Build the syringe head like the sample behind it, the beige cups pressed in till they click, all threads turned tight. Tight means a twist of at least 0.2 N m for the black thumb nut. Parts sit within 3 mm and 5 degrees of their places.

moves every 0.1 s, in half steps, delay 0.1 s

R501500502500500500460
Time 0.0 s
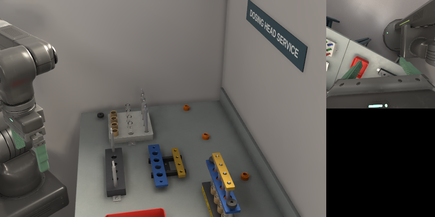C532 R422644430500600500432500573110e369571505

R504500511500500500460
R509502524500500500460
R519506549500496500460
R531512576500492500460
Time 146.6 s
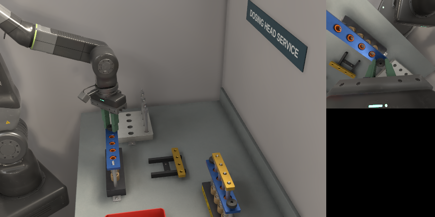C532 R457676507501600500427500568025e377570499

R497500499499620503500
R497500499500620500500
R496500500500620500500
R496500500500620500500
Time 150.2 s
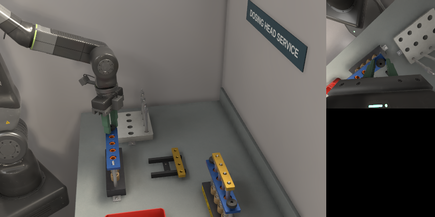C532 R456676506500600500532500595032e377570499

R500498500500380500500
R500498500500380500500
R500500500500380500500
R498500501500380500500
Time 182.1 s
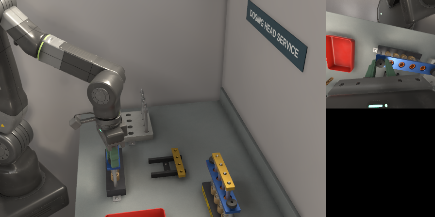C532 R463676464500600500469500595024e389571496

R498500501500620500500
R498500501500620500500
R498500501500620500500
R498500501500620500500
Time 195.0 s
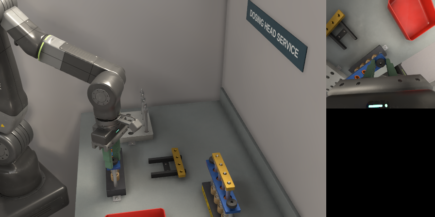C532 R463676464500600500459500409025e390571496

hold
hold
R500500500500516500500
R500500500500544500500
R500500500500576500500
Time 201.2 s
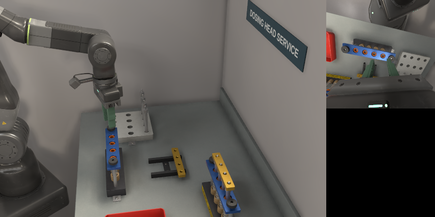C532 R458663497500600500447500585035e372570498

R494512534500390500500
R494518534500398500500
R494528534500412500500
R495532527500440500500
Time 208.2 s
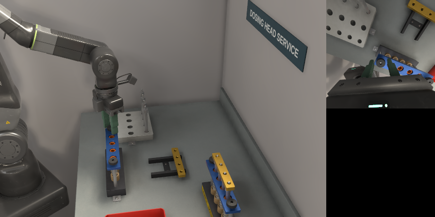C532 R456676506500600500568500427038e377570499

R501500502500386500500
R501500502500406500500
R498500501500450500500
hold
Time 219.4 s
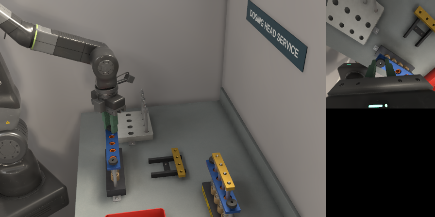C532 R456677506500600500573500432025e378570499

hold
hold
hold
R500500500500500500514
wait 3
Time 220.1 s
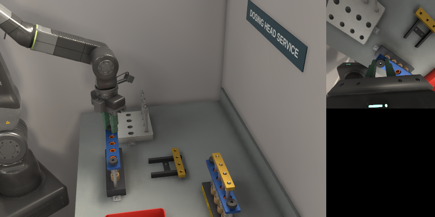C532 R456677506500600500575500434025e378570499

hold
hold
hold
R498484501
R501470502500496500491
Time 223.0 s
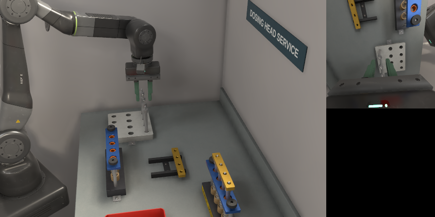C532 R482666536499600500401499486030e400574511

R497510499
R497502499
hold
hold
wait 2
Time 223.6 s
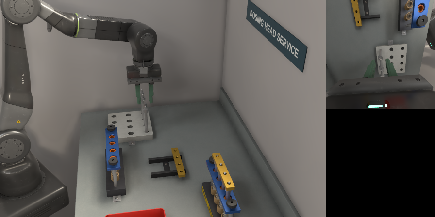C532 R482669536499600500401499484030e401574512

R497500497
hold
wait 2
R497510499
R499524496
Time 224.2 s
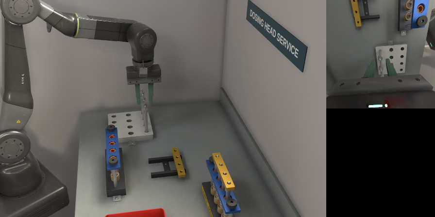C532 R482669536499600500401499484030e401574512

R499536498
R500542500
R498534501
R497520499501500497500
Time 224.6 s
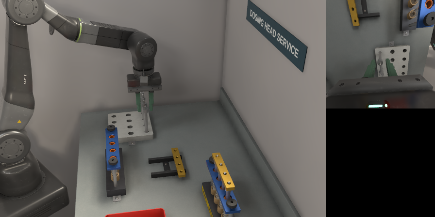C532 R482677536499600500401499484030e404575513

R497510499
hold
hold
R498498501500500500470
hold
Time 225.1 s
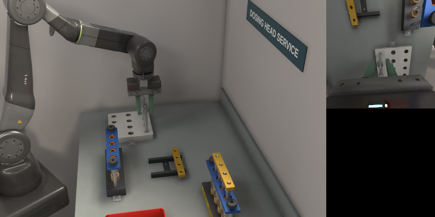C532 R482679536500600500401500484030e404575513

hold
hold
hold
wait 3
R497484499
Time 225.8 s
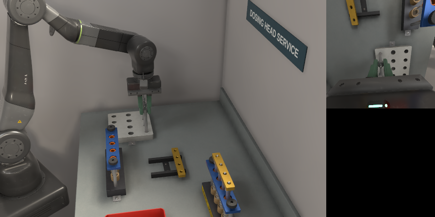C532 R482679536500600500401500484015e404575513

R497466497
R495440493
R490420485
R476412466
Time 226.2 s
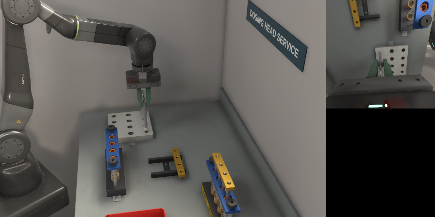C532 R482670535500600500401500484015e401574512

R465416447
R457426433
R452436426
R447448422
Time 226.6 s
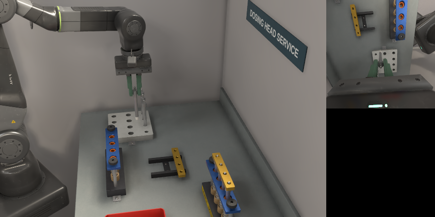C532 R474653523500600501401500484015e389571504

R445458418
R445472418
R447486424
R458506441
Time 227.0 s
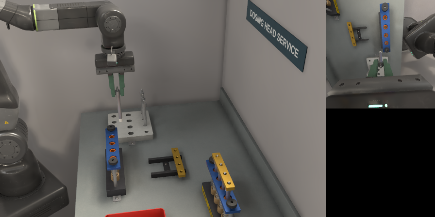C532 R463645506500600501401500484015e374570498

R472524459
R486528480
R495522493
R500512500
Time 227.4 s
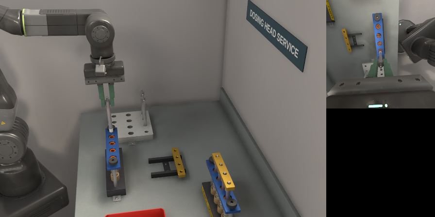C532 R457649498500600500401500484015e367571497

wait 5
R501500502
hold
R501500502
hold
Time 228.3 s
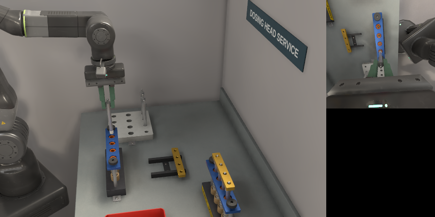C532 R458650499500600500401500484015e368571497

hold
R497504499
R497508499
R497512499
R498514501498500501500
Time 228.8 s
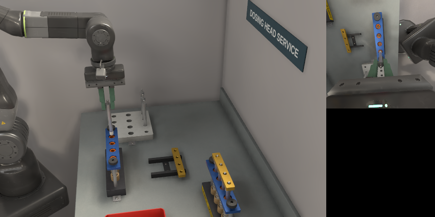C532 R457652498500600500401500484015e368571497

R500516500
R500518500
R498530501
R498544501
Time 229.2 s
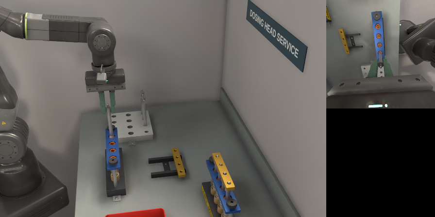C532 R457655498500600499401500484015e369570497

R498550501
R500550500
R500546500
R500540500
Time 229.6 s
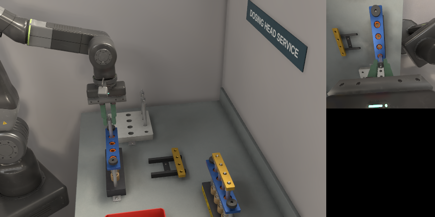C532 R457666498500600499401500484015e372570498

R498526501
R498516501
hold
hold
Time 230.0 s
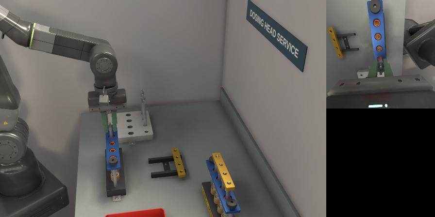C532 R457671498500600499401500484015e375570498

R498502501500500500514
hold
hold
hold
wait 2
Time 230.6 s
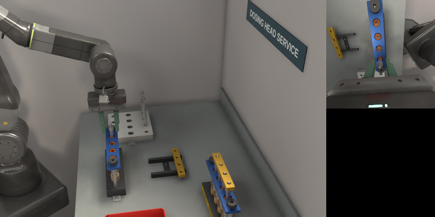C532 R457672498500600499401500484029e375570498

R500496500
R500486500
R501474502
R499460503
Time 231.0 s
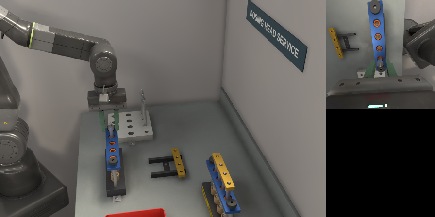C532 R457670498500600499401500484029e375570498

R500450506
R513452527
R524462551
R534476573
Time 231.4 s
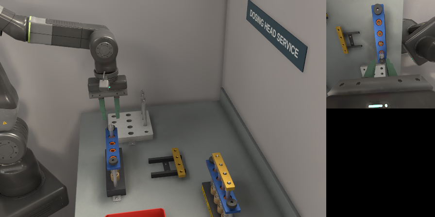C532 R459660502500600499401500484029e372570497

R539486586
R544494592
R545500594
R544508592
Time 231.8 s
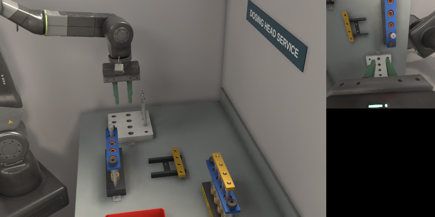C532 R468657520500600499401500484029e381570500

R541514591
R540520588
R536526578
R527532560
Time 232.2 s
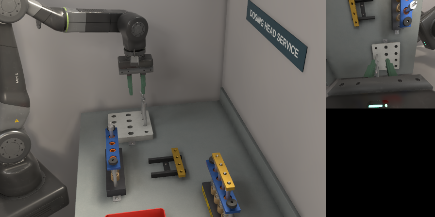C532 R477661539500600499401500484029e394572509

R518534540
R507528519
R501520504502500499500
R499510498
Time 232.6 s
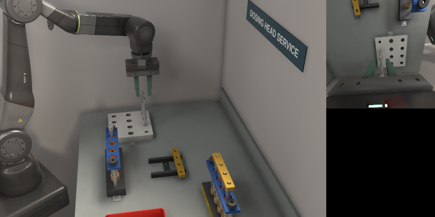C532 R481668547500600499401500484029e401575515

hold
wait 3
R497498497
hold
hold
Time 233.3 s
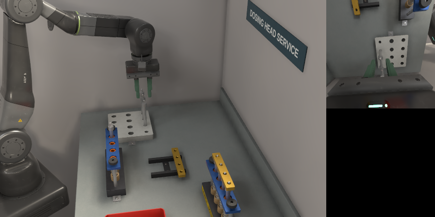C532 R481668547500600500401500484029e401575515

hold
R497506499
R497514499
R499526498
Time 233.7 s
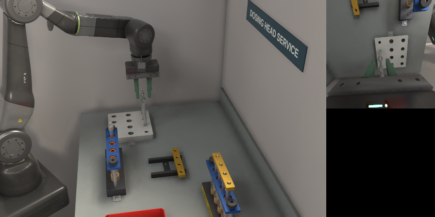C532 R481669546500600500401500484029e401575515

R499534498
R497534499
R497528499
R497520499
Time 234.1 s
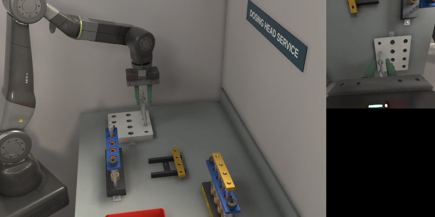C532 R481676546500600500401500484029e404575516

R498512501
R500504500
hold
R497498499500500500471
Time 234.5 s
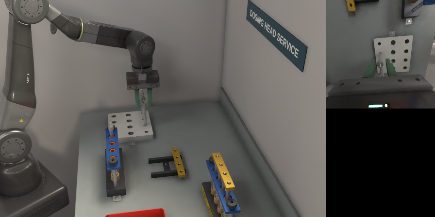C532 R481679546500600500401500484029e405576517

hold
hold
hold
hold
hold
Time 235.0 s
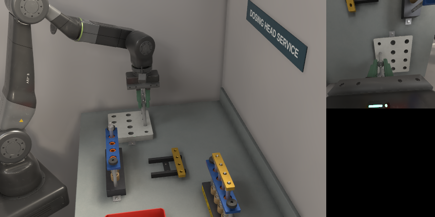C532 R481679546500600500401500484016e405576517

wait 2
R500486500
R499470498
R498446490
R498430479
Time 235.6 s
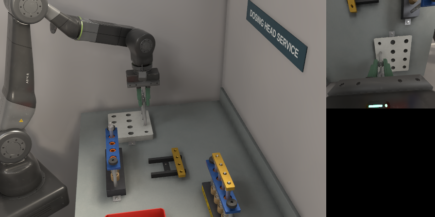C532 R481676546500600500401500484015e404576516

R499422458
R499424436
R495428420
R491436416
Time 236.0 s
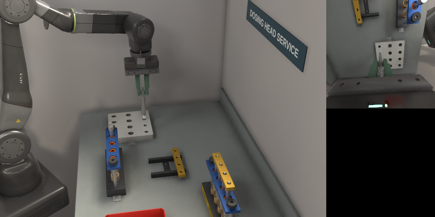C532 R481660538500600500401500484015e397573510

R484442412
R476448410
R469454409
R461460410
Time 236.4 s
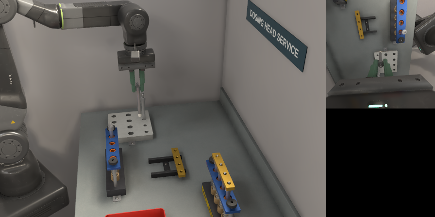C532 R478648519500600500401500484015e388571503

R454468413
R446478416
R442496421
R445512433
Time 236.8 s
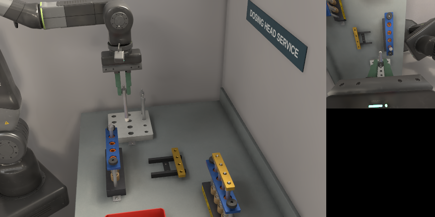C532 R468641500500600500401500484015e377570499

R459532456
R476544477
R490538491
R497524499
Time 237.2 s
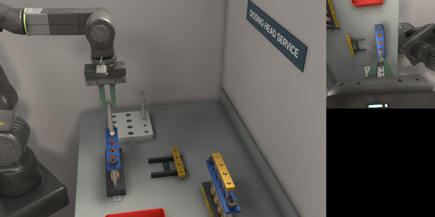C532 R459647490500600500401500484015e369570498

R498512501
hold
hold
hold
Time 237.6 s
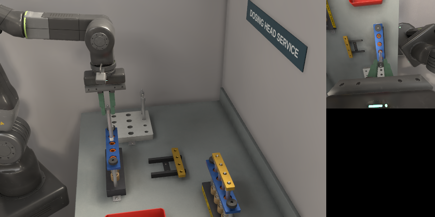C532 R459650489500600500401500484015e369570498

hold
R501500502
R501500504
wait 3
R498504501
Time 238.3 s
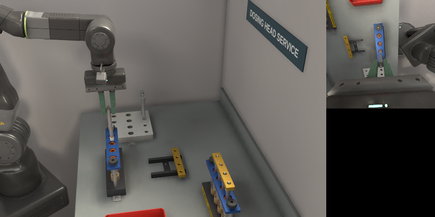C532 R459650490500600500401500484015e370570498

R497508499
R497512499
R498514501
R501516502
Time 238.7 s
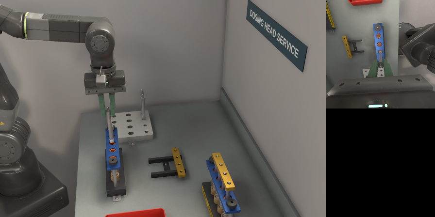C532 R459652489500600500401500484015e370570498

R500520500
R498532501
R498544501
R498550501
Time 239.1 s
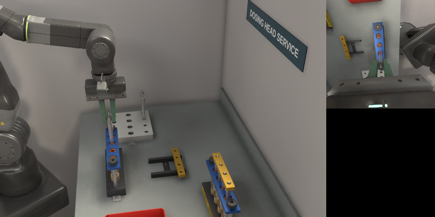C532 R459658489500600500401500484015e371570498

R500550500
R500544500
R499538503
R499526503
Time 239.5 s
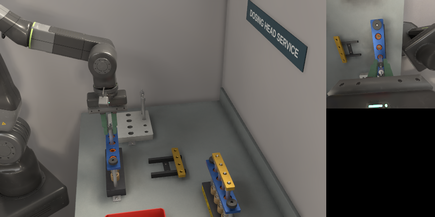C532 R459668489500600500401500484015e375570498

R498516501
hold
hold
R498502501500500500514
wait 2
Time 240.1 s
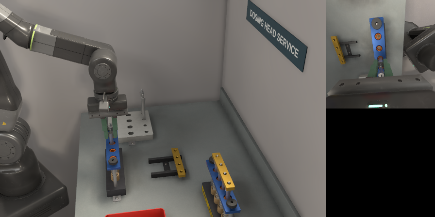C532 R459671489500600500401500484015e377570498

hold
hold
R500498500
R500496500
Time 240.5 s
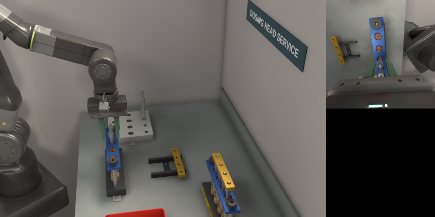C532 R459672489500600500401500484029e377570498

R500486500
R499472503
R500456504
R502448510
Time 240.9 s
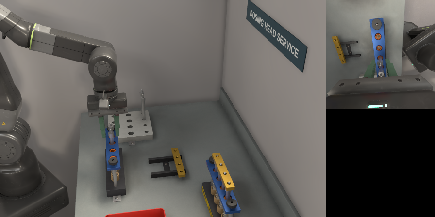C532 R459669489500600500401500484029e376570498

R509452535
R518462564
R525476587
R529486598
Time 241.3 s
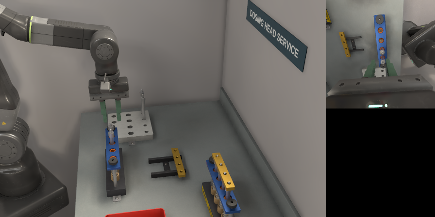C532 R461659497500600500401500484029e373570498

R529494603
R529498604
R529504604
R531508604
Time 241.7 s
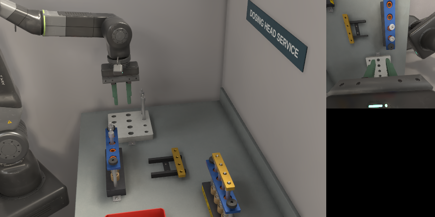C532 R467657518500600499401500484029e381570500

R531512604
R530516602
R527520599
R526526591
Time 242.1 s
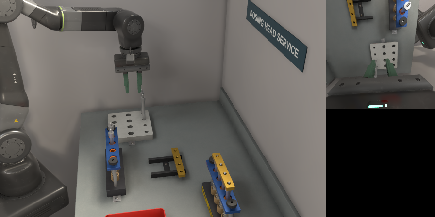C532 R474659540500600499401500484029e392572509

R522532573
R515534550
R506528526
R501520508
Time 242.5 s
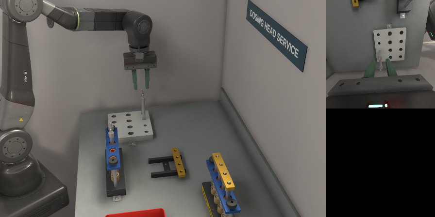C532 R479666556500600499401500484029e401575518

R497512499
hold
hold
hold
